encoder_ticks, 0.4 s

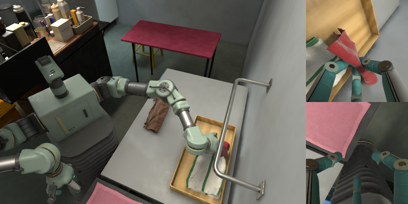R joints 138 37 -120 122 -83 89 19, 378 -171 959, 0 0 -100, -91 -41 0, 69, tips 0 -43 146, 37 21 146, -37 21 147. L joints 108 31 -122 62 -145 117 100, 627 465 898, 2 69 -72, -40 67 63, 0, tips 0 11 146, 6 -4 145, -5 -4 145. Torso joints 208. Base. Camera 852 -77 1769, -54 41 -73, 64 77 -4
3623,2474,683,3434,1106,3065,2266,69,0,-43,146,37,21,146,-37,21,147,3275,2406,655,2751,398,3382,3181,0,0,11,146,6,-4,145,-5,-4,145,208,0,0,2048

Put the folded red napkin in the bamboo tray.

3623,2474,683,3434,1106,3065,2266,69,0,-43,146,37,21,146,-37,22,147,3280,2367,644,2724,397,3402,3174,0,0,-1,140,-6,3,137,7,5,136,208,0,0,2048
